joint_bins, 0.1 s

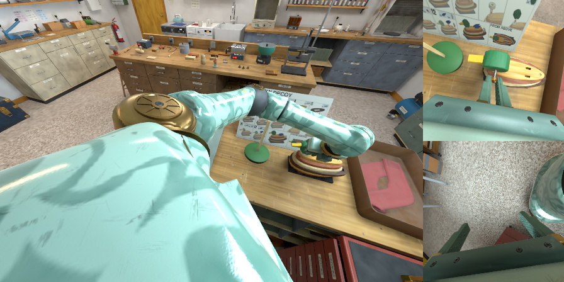R joints -39 0 8 104 19 -101 36, 16 -340 734, -37 -26 -89, 9 94 -31, 110. L joints 75 31 -87 81 81 -105 136, 574 254 1011, 31 36 -88, 76 -65 0, 11. Torso joints 448. Base. Head 69 48. Camera 62 73 1483, 24 62 -75, 93 -36 0

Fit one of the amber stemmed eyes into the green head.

128 128 128 128 128 128 128 255 128 128 128 127 128 128 127 0 128 128 128 128 128 128
